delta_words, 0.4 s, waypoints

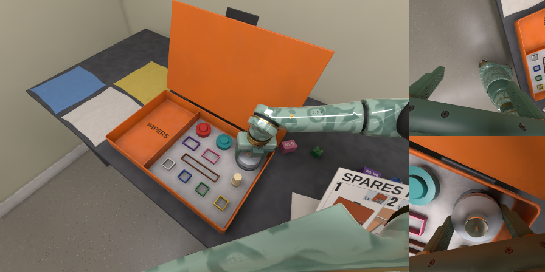R 158 583 333, 0 100 8, 100 0 -2, 78. L -463 217 193, 0 100 0, 96 0 30, 110. Base. Head -17 54. Camera 618, 0 81 58, 100 0 0

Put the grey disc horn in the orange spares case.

R right 1 down 7 tipaway 0 close 6 L right 0 B500500500 E501500
